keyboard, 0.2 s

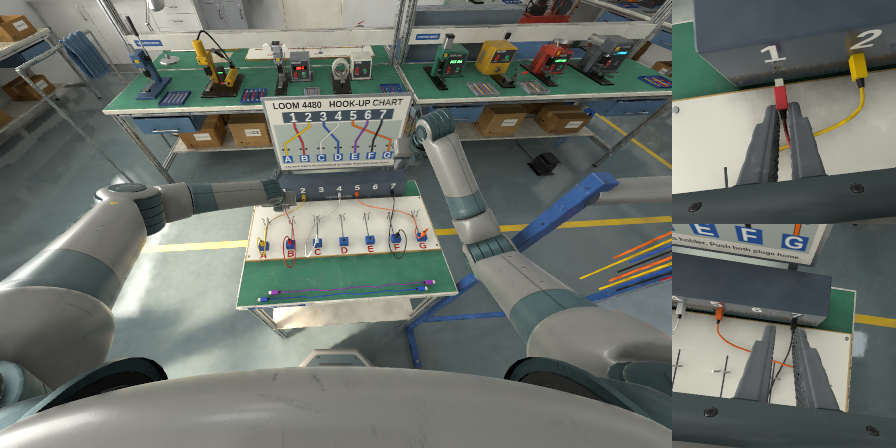R 231 531 632, -3 87 50, 100 0 6, 19. L -221 752 630, -4 86 50, 100 0 7, 11. Base. Head 0 54. Camera 1593, 0 82 58, 100 0 0

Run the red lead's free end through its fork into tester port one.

L> x11
